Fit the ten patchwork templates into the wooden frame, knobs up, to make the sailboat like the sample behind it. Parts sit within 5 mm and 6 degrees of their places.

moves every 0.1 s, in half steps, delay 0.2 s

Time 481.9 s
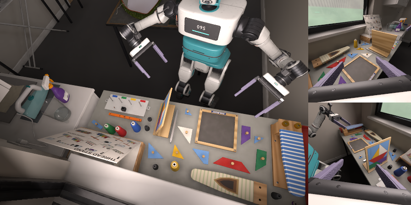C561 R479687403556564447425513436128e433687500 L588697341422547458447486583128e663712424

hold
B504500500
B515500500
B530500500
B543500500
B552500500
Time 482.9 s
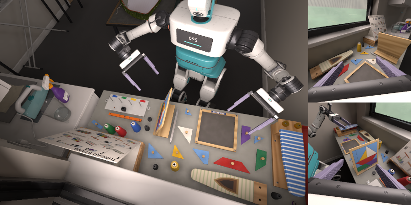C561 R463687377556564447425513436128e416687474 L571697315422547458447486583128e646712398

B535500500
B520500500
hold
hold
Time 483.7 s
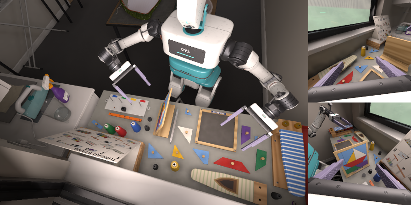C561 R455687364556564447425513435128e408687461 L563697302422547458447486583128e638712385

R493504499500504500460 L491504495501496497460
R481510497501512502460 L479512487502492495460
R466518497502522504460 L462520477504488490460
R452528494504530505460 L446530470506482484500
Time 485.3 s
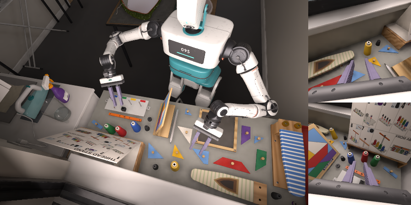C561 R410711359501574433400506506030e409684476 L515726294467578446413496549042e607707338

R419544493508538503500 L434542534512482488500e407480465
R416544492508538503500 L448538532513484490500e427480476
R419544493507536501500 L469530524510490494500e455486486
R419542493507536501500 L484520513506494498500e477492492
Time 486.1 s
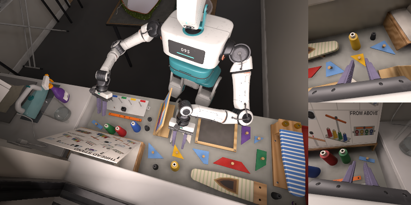C561 R374731355466581452420501559030e410693461 L501736302482586451406500534042e583704330

R467524499504520500500
R484516498503510501500
R494508500500506500500
R498502501
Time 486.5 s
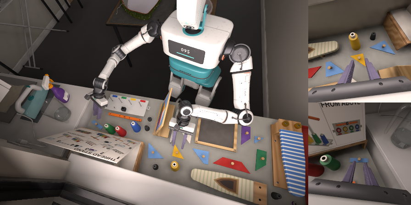C561 R368736355460582459428500570030e412695454 L501736302482586451406500534042e583704330

hold
hold
L495512489e503488492
L493526477e505480487
L492534471e508480488
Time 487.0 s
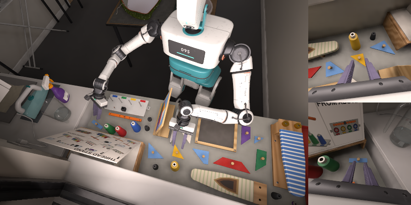C561 R368736355460582459429500570030e412695454 L500737301482586451406500534042e584703329

L491538473500502500494e505484491
L493536477e503494497
L495534483500500500487e501504502
L497524488
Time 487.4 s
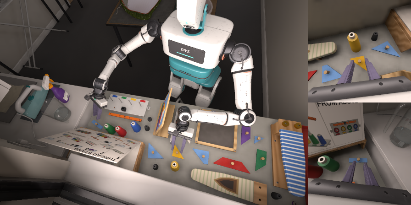C561 R368736355460582459429500570030e412695454 L499744296482586451406501535042e585700327

L498516494
hold
hold
hold
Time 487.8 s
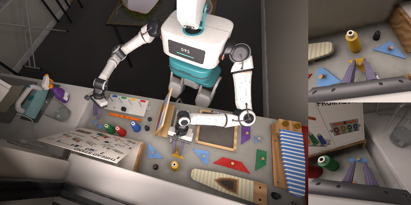C561 R368736355460582459429500570030e412695454 L498749293483586451406501535029e584700328

L500500500500500500478
hold
hold
hold
hold
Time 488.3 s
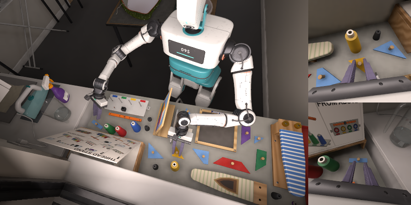C561 R368736355460582459429500570030e412695454 L498749293482586451406500535015e584700328

hold
L500494500
L500482500
L503466501500502500500
L508454503500506500500
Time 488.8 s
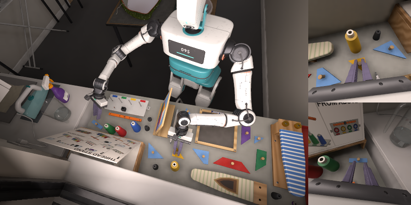C561 R368736355460582459429500570030e412695454 L498747294482586451406500535014e584700328

L515452505500514500500
L524462512502522499500
L537476517502530499500
L548490521500534500500
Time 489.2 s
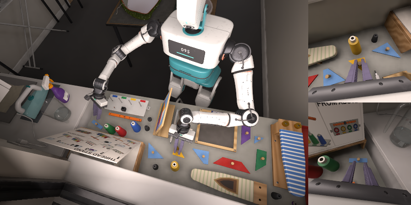C561 R368736355460582459429500570030e412695454 L500739295478586453409500542014e590696326

L553498523500536500500
L556500524500536500500
L556502524502536499500
L556502524502536499500
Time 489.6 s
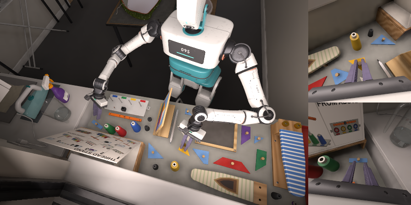C561 R368736355460582459429500570030e412695454 L511736299467585460423501564014e610691328

L556500524500536500500
L558500525500538500500
L558500525502538499500
L556500526502536499500
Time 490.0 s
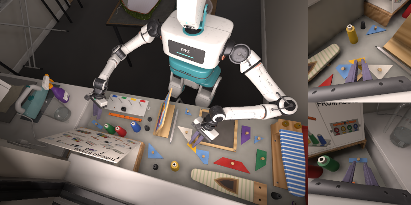C561 R368736355460582459429500570030e412695454 L525737306456586472447501585014e629680335

L556502526500536500500
L556502526500536500500
L558500525502538499500
L558500525502538499500
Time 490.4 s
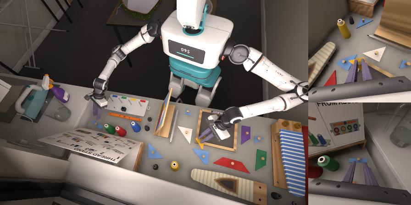C561 R368736355460582459429500570030e412695454 L538737311450586485472501596014e642666344

L558500525500538500500
L558502525500538500500
L556500526500536500500
L555500527500536500500
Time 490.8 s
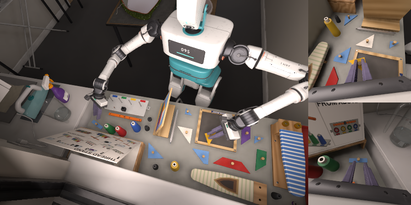C561 R368736355460582459429500570030e412695454 L550736316448586498497500600014e648654352

L549504523500536500500
L540508518500534500500
L530510514502526499500
L517510510501516497500
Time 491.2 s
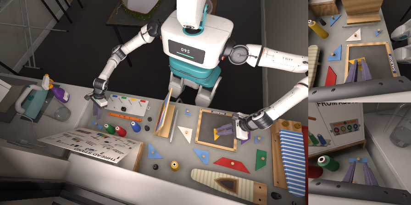C561 R368736355460582459429500570030e412695454 L562737322450585513526501597014e649649356

L508508503499508498500
hold
hold
hold
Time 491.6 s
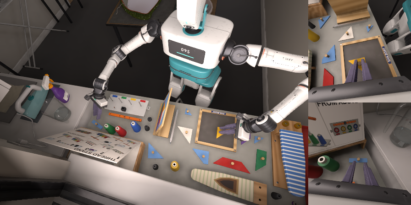C561 R368736355460582459429500570030e412695454 L564739323452586517534500594014e649650356

L500506500
L500514500
L500522500500498500500
L500528500
L500528500
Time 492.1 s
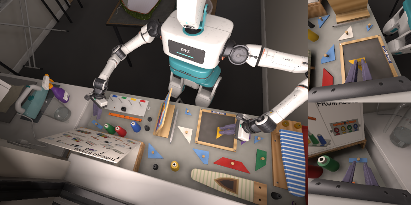C561 R368736355460582459429500570030e412695454 L564741323452586517533500594014e649651355

L500522500
L500516500
L500510500
L502506499
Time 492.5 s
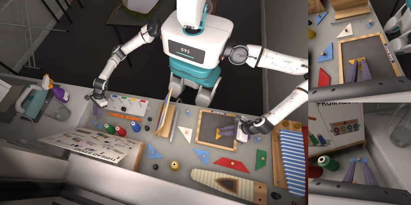C561 R368736355460582459429500570030e412695454 L564747323451586517533500594014e648653353

hold
L500502500
L500502500500500500516
hold
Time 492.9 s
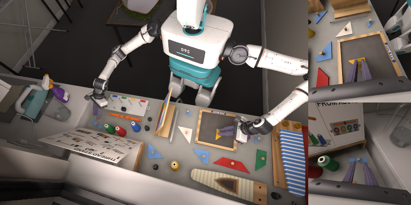C561 R368736355460582459429500570030e412695454 L564747323451586517533500594014e648653353

hold
hold
hold
hold
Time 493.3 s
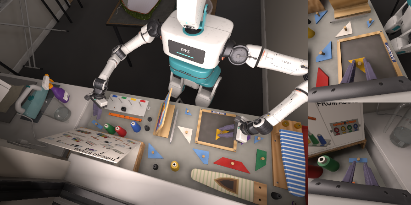C561 R368736355460582459429500570030e412695454 L564748323451586517533500594030e648653353

L499488498
L497474499
L493460499
L483454496500498500512
L461462490500496500500
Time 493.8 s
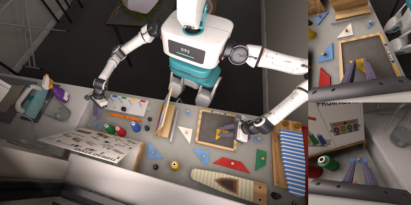C561 R368736355460582459429500570030e412695454 L564743323451586517533500595030e649652354

L441474483499494498500
L421488477499494498500
L406498472499492498500
L399500471499492498500e441582438
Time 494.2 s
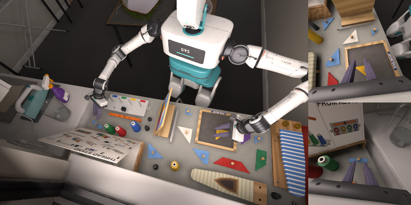C561 R368736355460582459429500570030e412695454 L549736318452586514528500596042e645660349

L397500472499492498500
L397500471499492498500
L397500471499492498500
L397500471497492499500
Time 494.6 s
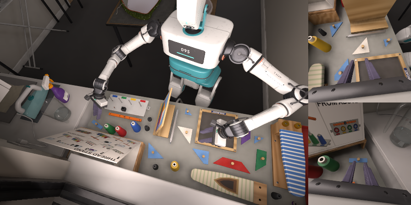C561 R368736355460582459429500570030e412695454 L529737313453587512523500597042e630677335

L398500473497492499500
L400500473500492500500
L399500471500492500500
L397502471497492499500
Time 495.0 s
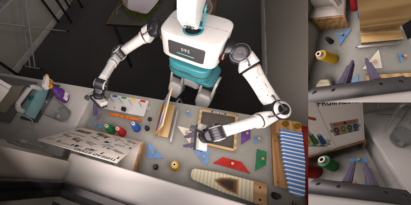C561 R368736355460582459429500570030e412695454 L506736307453588509518499598042e608686325

L397500471497492499500
L402500472497492499500
L406502472497492499500
L418504476499494498500
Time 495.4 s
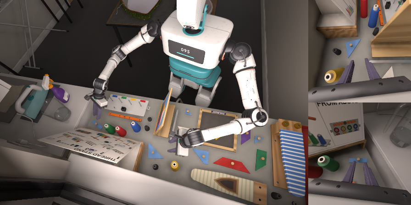C561 R368736355460582459429500570030e412695454 L484737300454589506512500599042e585687321

L436506481499494498500
L460508487
L479508491
L492506497499498503500
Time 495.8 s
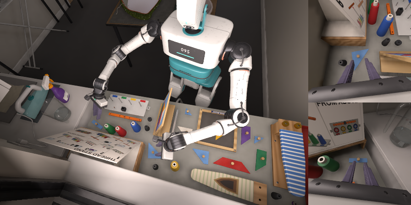C561 R368736355460582459429500570030e412695454 L469738296456589504508499600042e568685322

hold
hold
hold
L491508499
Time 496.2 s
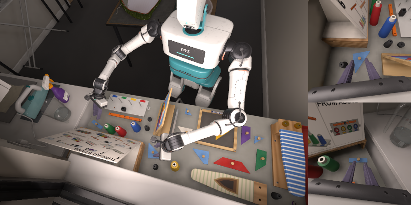C561 R368736355460582459429500570030e412695454 L468738296455589503507500600042e568686322

L480518500
L477528501
L475532502500500500494
L479530502
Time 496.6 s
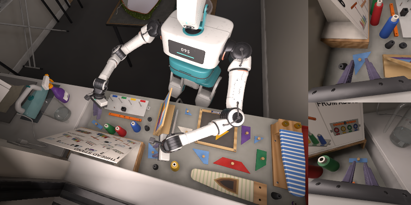C561 R368736355460582459429500570030e412695454 L465742296455589503507500600042e564686323

L486528502500500500487
L489522500
L496516500
L498508501
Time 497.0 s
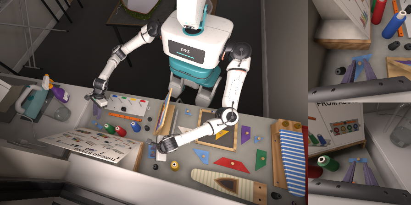C561 R368736355460582459429500570030e412695454 L461749296455589504507500600029e560688325

hold
hold
L500500500498500501478
hold
hold
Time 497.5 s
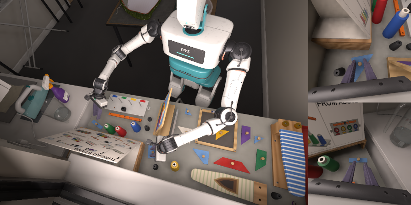C561 R368736355460582459429500570030e412695454 L461749296454589503507500600029e560689325

hold
hold
hold
L500498500
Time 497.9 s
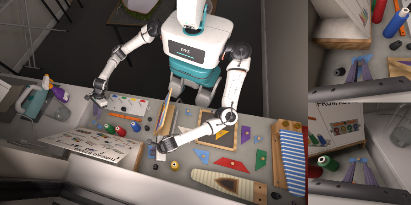C561 R368736355460582459429500570030e412695454 L461749296454589503507501600014e560689325

L504490498501500497500
L507476497500500496500
L514450496499500492500
L523428499500500489500
L537416500501500491500
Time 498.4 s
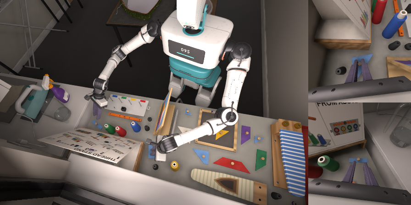C561 R368736355460582459429500570030e412695454 L462743296457590503507500600014e560685324

L548416500500500494500
L565426499501502497500
L580444499502504499500
L591468499502508504500
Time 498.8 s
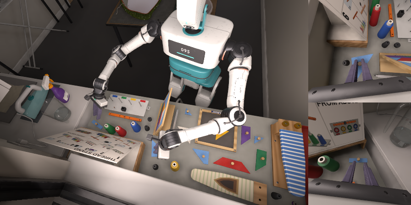C561 R368736355460582459429500570030e412695454 L473726296462592502507501600014e568678320

L597490503502510506500
L599508513502512506500
L598518522502512506500
L594524532502512506500
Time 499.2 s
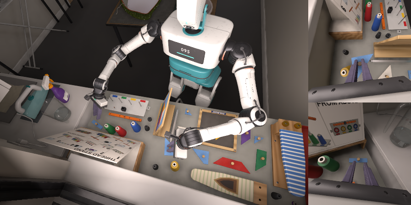C561 R368736355460582459429500570030e412695454 L494722297458591505514501599014e590679319

L590526538502512504500
L588530544503510501500
L587530546503510501500
L587530546503510501500
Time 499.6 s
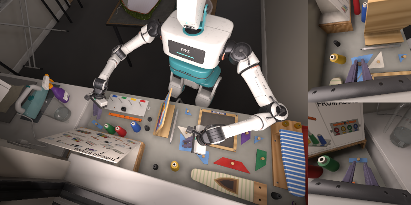C561 R368736355460582459429500570030e412695454 L516728306456589510523501597014e613680325

L586528544502508499500
L579532543500508500500
L567534537500506500500
L548530526502504499500
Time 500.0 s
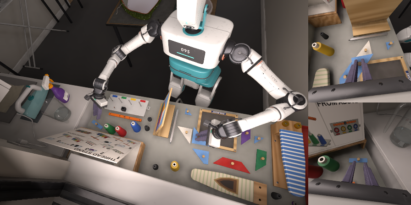C561 R368736355460582459429500570030e412695454 L533734315456589512528501596014e631675336

L528520514
L512510508
L503504503
hold
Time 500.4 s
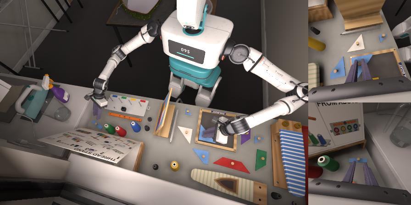C561 R368736355460582459429500570030e412695454 L540739319457589513530500595014e637671340

hold
R494506492 L500506500500502500500
R489514485 L500514500
R487522479 L500522500
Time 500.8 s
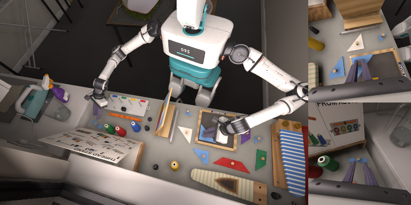C561 R367736354460582459429500570030e412696453 L540739319457589514531500595014e637672340

R486524478 L500526500
R484526478 L500526500
R485526480 L500524500
R489526483 L500516500
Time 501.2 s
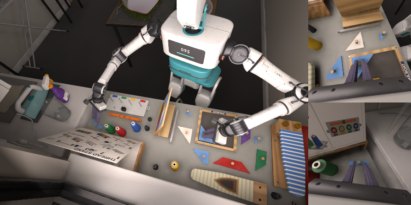C561 R364742349460582459429500570030e413697448 L540745319457589514531500595014e637673340

R491524489 L500510500
R492520492 L497506499
R495516493
R498510494
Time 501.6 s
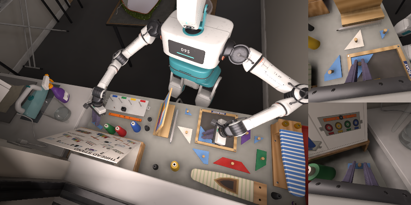C561 R362747346460582459429500570030e414698444 L540748319457589514531500595014e636674340

R497506499
hold
R500502500
R500502500500500500477 L500500500500500500516
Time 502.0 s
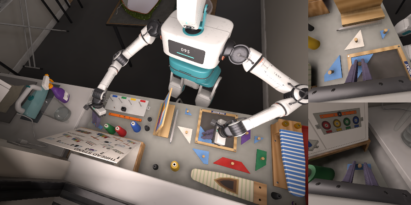C561 R361749346460582459429500570030e415698444 L540748319457589514531500595014e636674340

hold
hold
hold
L500502500
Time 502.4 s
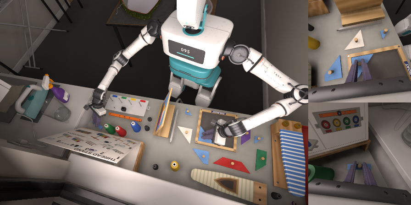C561 R361749346460582459429500570015e415699444 L540748319457589514531500595024e636674340

hold
hold
hold
R500486500 L500488500
R501472502 L500472500
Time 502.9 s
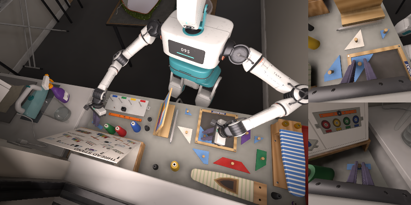C561 R361749346460582459429500570014e415699444 L540748319457589514531500595030e636674340

R507454506500498500500 L497454497500496500500
R518442512500494500500 L493442494501492502512
R537436521500488500500 L486438488501484502500
R554436530500482500500 L477436481501474502500
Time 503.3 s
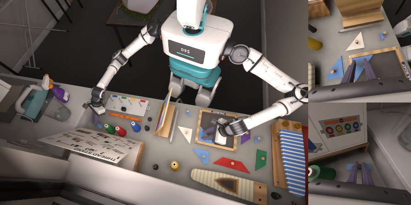C561 R363739347461582458427500569014e413696446 L539739318456589513528500596030e637672340

R570442538500478500500 L470432474502468504500
R583446539502478499500 L464432470500466504500
R587448533501478497500 L461432469500466504500
R586446525501476497500 L461430469500466504500
